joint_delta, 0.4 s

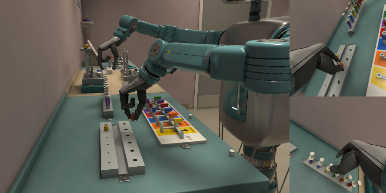R joints 107 45 -86 87 81 -63 45, 632 -195 194, -2 24 -97, 100 10 0, 21, tips 15 22 124, 15 72 125, 6 44 74. L joints 95 48 -87 111 64 -60 40, 541 143 85, 0 0 -100, -87 49 0, 0, tips 14 -37 124, 16 -59 125, 6 -44 64. Torso joints 251. Base. Camera 573 833 335, -10 -96 -26, -99 10 0

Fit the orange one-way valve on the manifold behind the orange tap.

R499500499500499501500501t500500500i500500500m500500500 L504439499634425400684500t506476490i504523490m500499499 T501 B500500500
